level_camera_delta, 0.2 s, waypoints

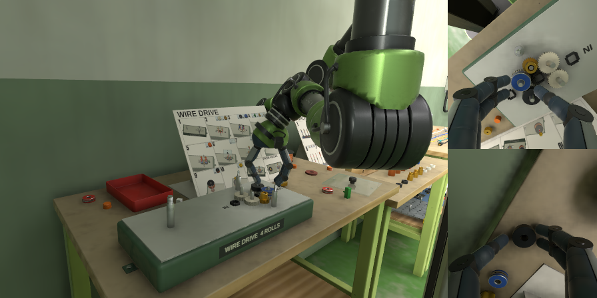R 118 342 1240, 0 100 0, 98 0 -20, 41, tips 0 -30 145, 12 28 147, -12 29 147. L 121 248 690, 1 100 0, -100 1 -1, 35, tips 0 26 145, 12 -26 147, -12 -26 147. Base. Camera 360, 1 24 97, 100 -3 0

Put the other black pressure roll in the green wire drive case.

R500502500500498500499t500500501i500500500m500500500 L500491501500500500501t500500500i500500500m500500500 B500500501
